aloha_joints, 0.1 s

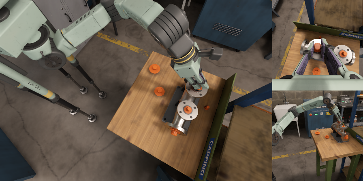R joints -50 104 68 93 102 85 -46, 869 20 200, 62 2 -79, 3 -100 0, 21. Torso joints 596. Camera 734 -234 610, -16 35 -92, 95 30 -5
[-0.873, 1.820, 1.182, 1.622, 1.781, 1.484, -0.806, 0.17, 0.596]

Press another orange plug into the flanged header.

[-0.876, 1.811, 1.188, 1.628, 1.782, 1.480, -0.810, 0.08, 0.596]
